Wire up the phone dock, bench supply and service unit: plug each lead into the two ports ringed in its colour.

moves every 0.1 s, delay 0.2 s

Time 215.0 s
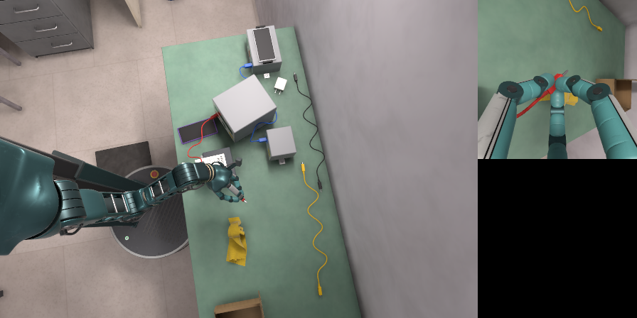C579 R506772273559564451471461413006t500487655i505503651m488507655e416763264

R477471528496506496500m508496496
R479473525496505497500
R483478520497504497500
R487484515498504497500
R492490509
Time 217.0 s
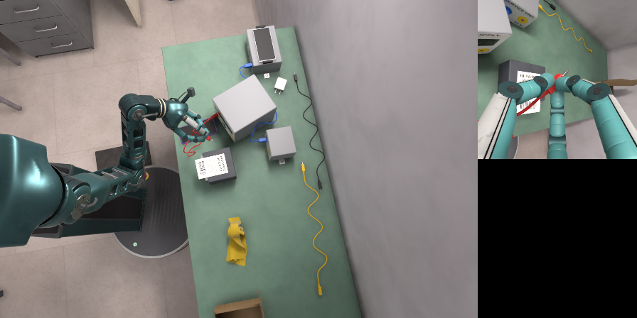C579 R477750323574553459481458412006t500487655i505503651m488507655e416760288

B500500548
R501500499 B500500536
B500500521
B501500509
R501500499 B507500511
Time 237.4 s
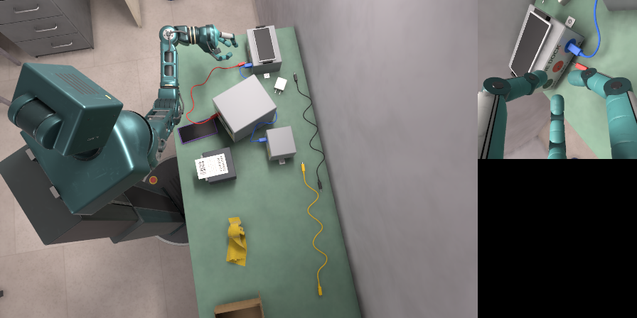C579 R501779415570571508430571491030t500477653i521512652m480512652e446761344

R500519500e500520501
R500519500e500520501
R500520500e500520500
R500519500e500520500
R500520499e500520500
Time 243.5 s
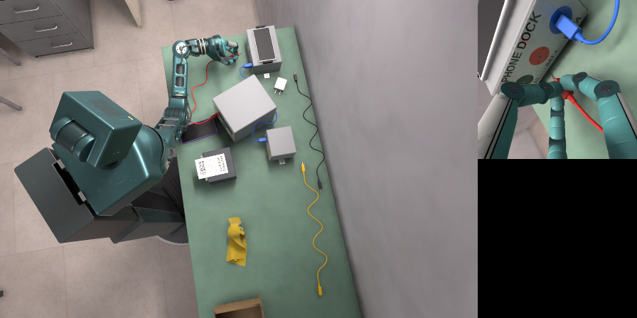C579 R506802423569571516431571483001t500499645i511506650m489506650e449785345

R502500500501504497500i470489476m530489477
R502500500501504496500t500499501i470489477m530490478
R502500500502505496500t500498501i471490478m529491479
R503500500502505496500t500497502i472491479m528491480
R503500500502505496500t500497502i472491479m528491480
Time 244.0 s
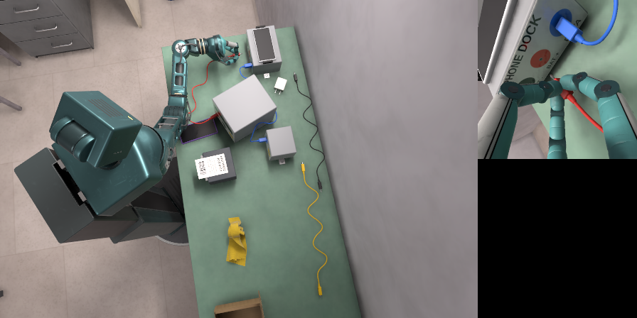C579 R507802422572568514433573486001t500498646i511506651m489506650e448784347

R503500500501505496500t500499501i470490477m530490478
R503499500501505496500t500501500i468489475m532489475
R503500500502505496500i468489475m532489475
R503500500502504496500i469489477m531490477
R506499501501503497500i469489477m531490477
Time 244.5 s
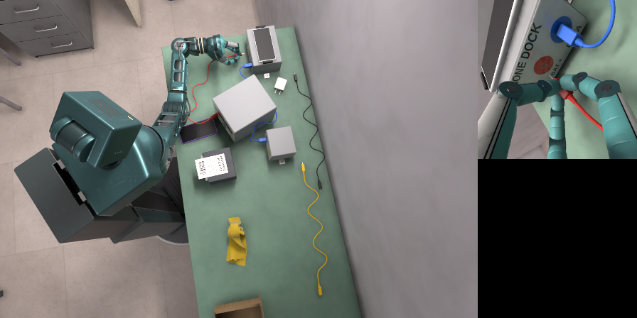C579 R508801422578562509438579495003t500496647i511506650m489506650e448781350

R508500501t500500501i469490477m530490477
Ri470490477m530490477
R502500500t500499501i470490478m530491478
Rt500498501i471491478m529491479
Rt500497501i472492480m528492480
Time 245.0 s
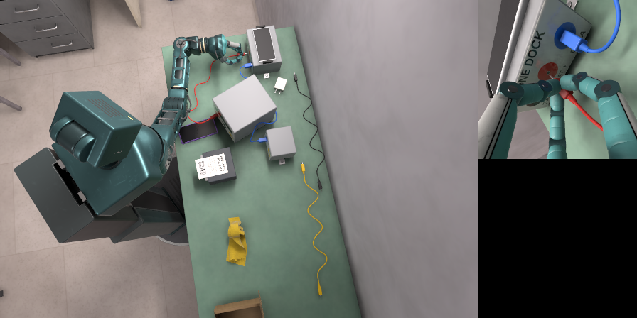C579 R511801422581558506442581499003t500496648i511506650m489506650e449779353

Ri472492481m528493481
R502500500i471491480m529492480
R505501499t500503499i466487472m534488473
R506501500t500506497i464486469m535487470
R505500500t500506497i464486468m536487469
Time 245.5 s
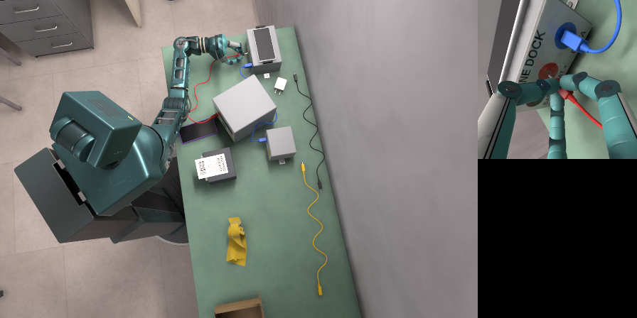C579 R512801423581558507442581499004t500494648i511506650m489506650e449779353

R504499501i466488472m534488472
R505500501t500504498i467488473m534489473
Ri467488473m533489473
Rt500503499i467488474m533489474
Ri466488473m534489473
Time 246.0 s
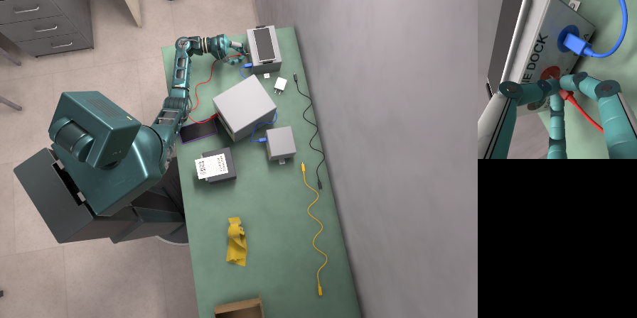C579 R513801423581559507441581498003t500495648i511506650m489506650e450778353

Rt500504498i466488472m534488472
Ri466488473m534489473
R501500500t500503499i466488474m533489474
R498500500t500502499i467489474m533489474
R497501500500502498500i467489474m533489474
R497500500501503496500t500502499i467489475m533490475
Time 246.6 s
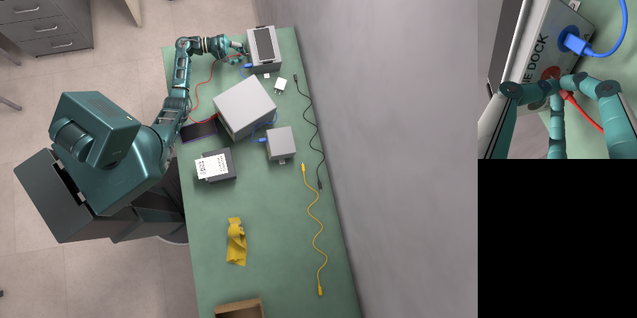C579 R513801423581559506441581499003t500495648i511506650m489506650e450778353

R498500500501503495500t500501499i468489475m532490475
R499500500501503496500i468489475m532490475
R502500500i468490475m532490475
R504500500500501499500t500504498i466488472m534489472
R505499500t500506497i462485467m538486467
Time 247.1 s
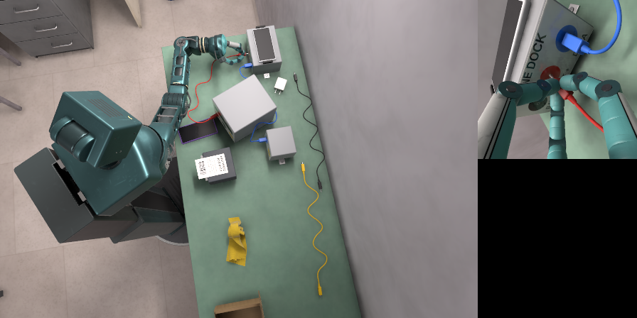C579 R512801423585553503447585503003t500495648i511506650m489506650e449776356

R505499501i462485466m538486466
Rt500506497i463486469m537487468
Ri464487469m537487468
Rt500505498i464487470m536488469
Rt500504498i464487470m536488470
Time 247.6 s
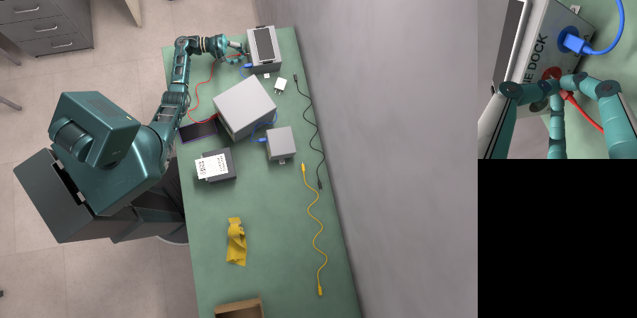C579 R513801423585553503447585502003t500496648i511506650m489506649e450775357

Rt500503498i465488471m536489470
R501500500t500502499i465488472m535489471
R498500500i466489473m535489472
R497501499500502498500i465488472m535489471
R498500499501503496500i465488472m535489471
R501500500i465488472m535489471
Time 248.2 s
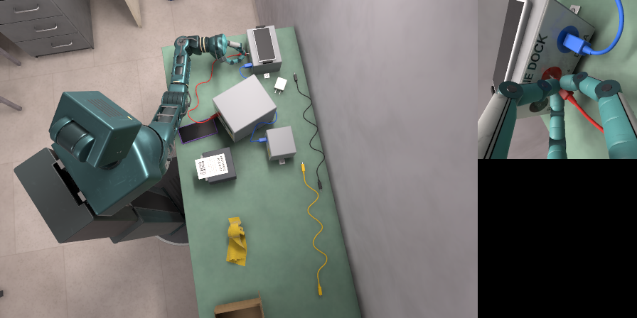C579 R513801423585553503447585503003t500495648i511506650m489506650e449775357

R504500500i466489473m535490472
R505500500t500502499i466489473m535490472
R505500500i466489473m535490472
R505500501i466489473m535490472
Ri466489473m535490472
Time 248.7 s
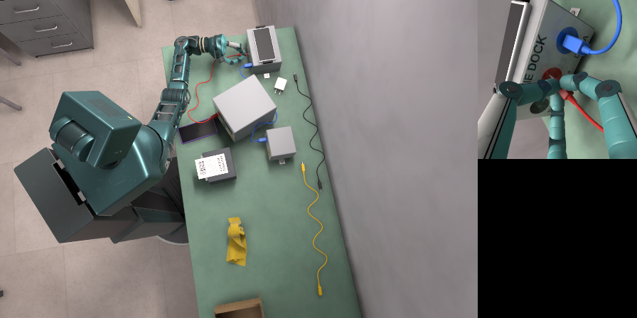C579 R513801422587550501450587505003t500495648i511506650m489506650e449772359

R505500500i465489472m535490471
Ri465488472m535490471
R504500500i465488472m536489471
R501500500t500503499i464488471m536489470
R498500500i464488471m536489470
R498500499501499503500i464488471m536489470
R500500498501497505500t500502499i465488472m536490471
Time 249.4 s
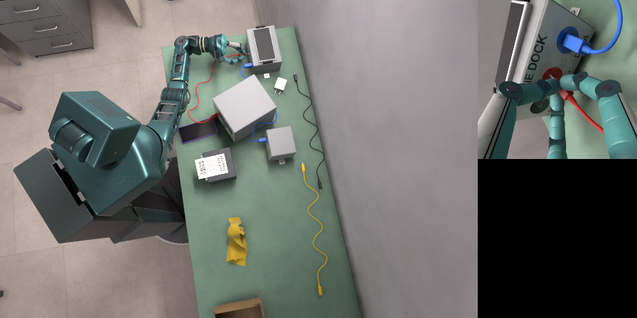C579 R513801423587550501450587505003t500495648i511506650m489506649e449772359

R503499499t500501500i465489473m535490472
R504500500500499501500i466490474m534490473
R505500501i466490474m534491473
R506500501t501500500i466490475m533491474
R506499501i467491475m533491475
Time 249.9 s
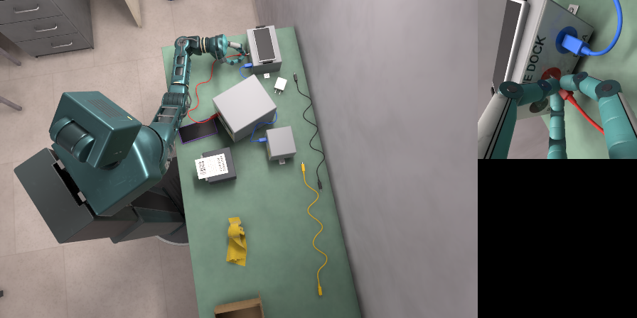C579 R513801422584554503446584504003t500495649i511506650m489506649e450775356

Ri467491476m532491476
Ri467491475m533491475
Rt501501500i466490474m534490474
R505500501t501502499i465489473m535489472
R500500500t501502499i465489473m535489472
R495500499t501502499i465489473m535490472
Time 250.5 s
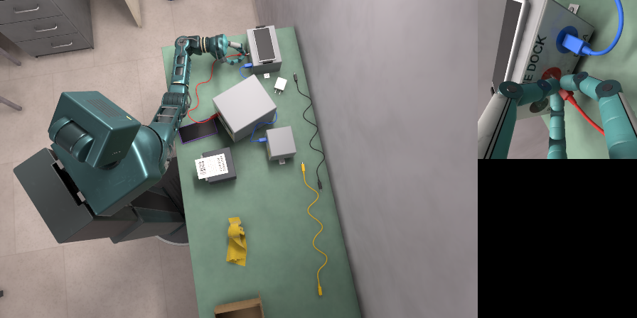C579 R513801422584554503446584504003t500495648i511506650m489506649e450775356

R491500498i465489472m535490472
R487500498t501502499i465489472m535490472
R487500498t501502499i465489472m535490472
R489500498t501502499i464489472m535490471
R493500499t501502499i464489472m535490471
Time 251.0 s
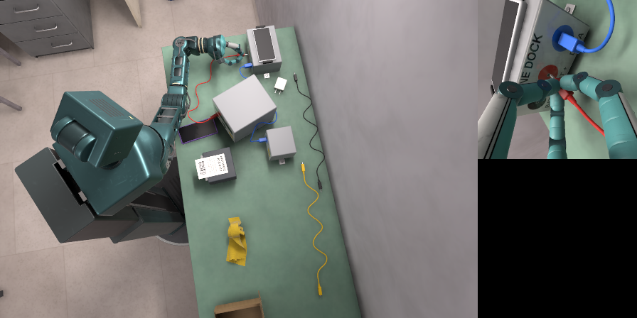C579 R510801422584554503446584504003t500495648i511506650m489506649e448776355

R498500500t501502499i464489472m535490471
Rt501502499i464489472m535490471
Rt501502499i464489472m536490471
Rt501502499i464489472m536490471
R502499500500498501500t501502499i464489472m536490471
R504499500499497503500t501502499i464489472m536490471
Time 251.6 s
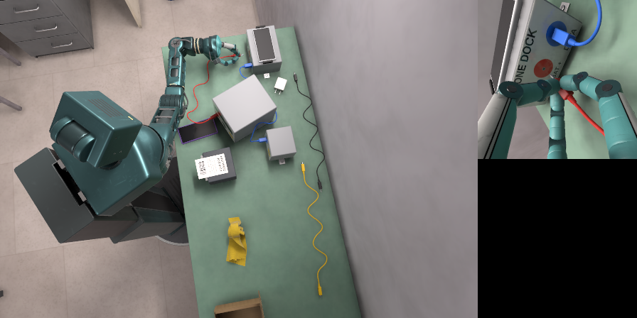C579 R507801422584554504446584504003t500495648i511506650m489506649e446777355

R505500500498497503500t501502499i464489472m536490471
R505500501498497503500t501502499i464489472m536490471
R505500501498497503500t501502499i464489472m536490471
R505499501498497503500i464489472m536490471
R504499501498496503500i464489472m536490471
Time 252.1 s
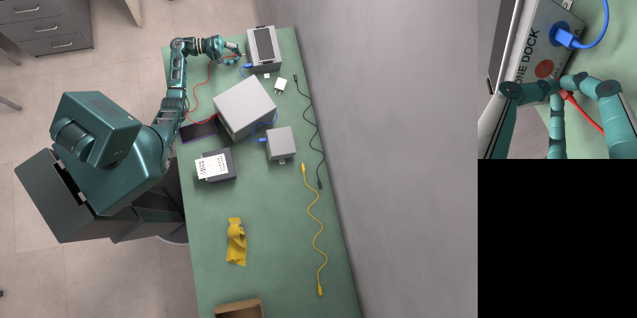C579 R509801422582557506442582500003t500495648i511506650m489506649e448779353

R505499501499497503500i464490472m536490471
R507500501499498502500i464490472m536490471
R507500501i464490472m536490471
R504500501500499501500t501502499i464490471m536490470
Rt501502499i464490471m536490470
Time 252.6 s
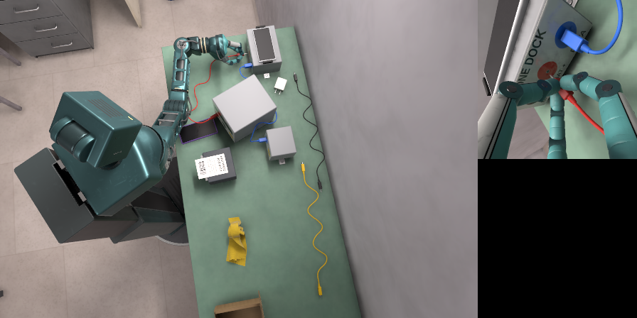C579 R512801423578562509438579494003t500495648i511506650m489506649e449780351

R500500500500500500500t501502499i464490471m536490470
Rt501502499i463489471m536490470
Rt501502499i463489471m536489470
Rt501502499i463489471m536489470
Rt501502499i463489471m536489470
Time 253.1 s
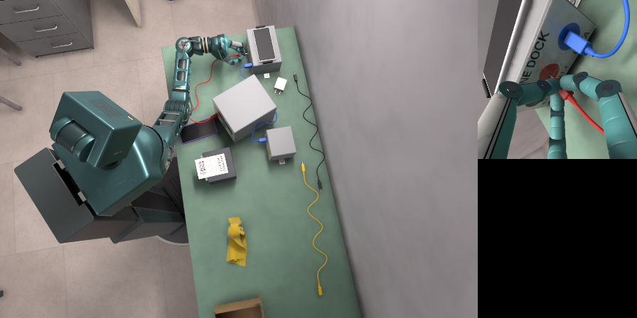C579 R513801423578562509438578494003t500495648i511506650m489506649e450780351

R501501500t501502499i463490471m536490470
Rt501502499i463490471m536490470
R501500501t501502499i463490471m536490470
R501500501t501502499i463490471m536490470
R502500500t501502499i463490471m536489470
R503500500t501502499i463490471m536489470
R503500500t501502499i463490471m536489470
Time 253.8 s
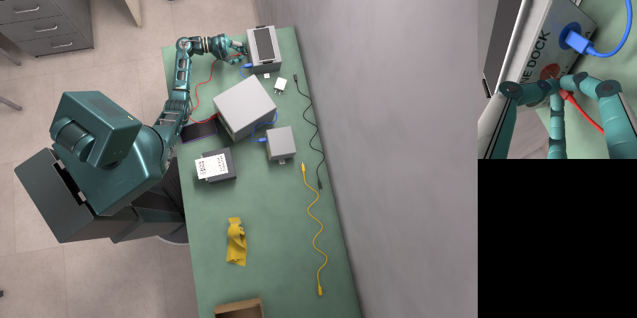C579 R513802423578562509438578494003t500495648i511506650m489506649e450780351

R503500500t501502499i463490471m536489470
R503500501t501502499i463490471m536489470
R503500501t501502499i463490471m536489470
Rt501502500i463490471m536489470
Rt501502499i463490470m537489469
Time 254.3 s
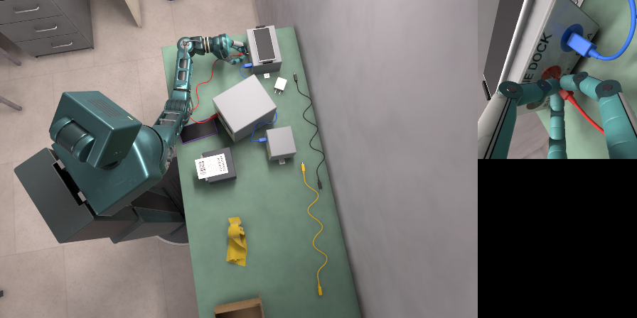C579 R514802423578562509438578494003t500495648i511506650m489506649e451780351

Rt501502499i463490470m537489469
R502500500t501506496i456484457m541485460
R502499500t501513492i454481447m544482450
Rt501514491i453480445m545481448
R503499501t501514491i454482449m545481448
R503500501t501513492i455483453m544482452
R503501501t501512492i455483453m544482451
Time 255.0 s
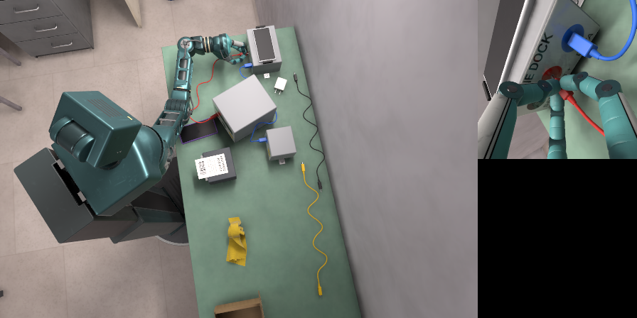C579 R514801423578562509438578494003t500496648i511506649m489506649e451780351

R504502500t501512492i455482451m544482450
R505501500t501512493i454482450m545482449
R505501500t501511493i454482450m544482449
Rt501511493i455482451m544482450
R505501501t501511492i455483451m544482450
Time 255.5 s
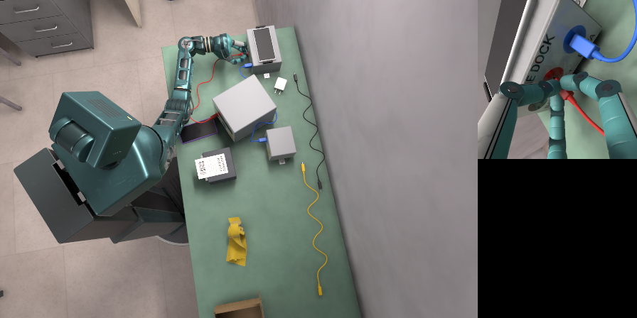C579 R515801423578562509438578494002t500497647i511506649m489506649e451780352

Rt501511493i455483452m544482450
Rt501511493i454482450m544482449
Rt501511493i454483451m544482450
Rt501511493i454483451m544482450
Rt501508495i461483463m538482463
R503500500t500503498i484495491m516494491
R501500500t500499500i500500501m500500501
Rt500498500i501501500m499501500
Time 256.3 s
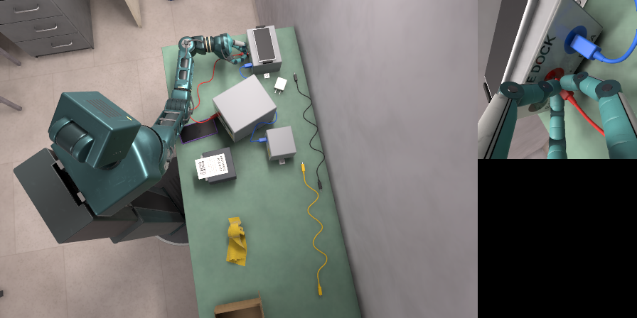C579 R515801423578562509438578494002t500497647i511506649m489506649e452779352

Rt500498500i501501500m499501500
Rt500497500i501501499m499501499
R500501500t500492502i503502500m496502500
R496502500500501498500t500489503i506503501m493504501
R492502500500502496500t500488504i507504502m493504502
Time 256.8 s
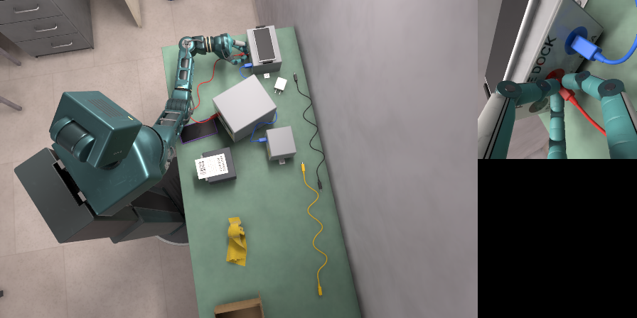C579 R516801423578562509438578494008t500494647i514508650m487508650e452779352

R489503501500502496500t500491503i504502502m496502502
R489503501500503496500i500500501m500500501
R490502501500503495500t500497501i499499501
R492502500500502496500
hold
